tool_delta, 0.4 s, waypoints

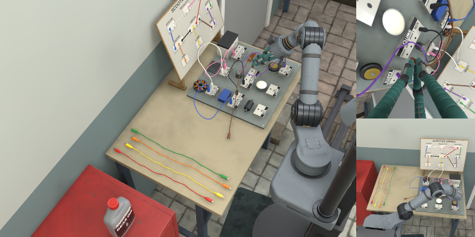R 284 1570 1425, -63 76 16, -60 -34 -72, 10. Base. Camera 1653, -5 82 57, 100 6 0

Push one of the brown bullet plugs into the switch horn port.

R504499505498500501499 B500500500
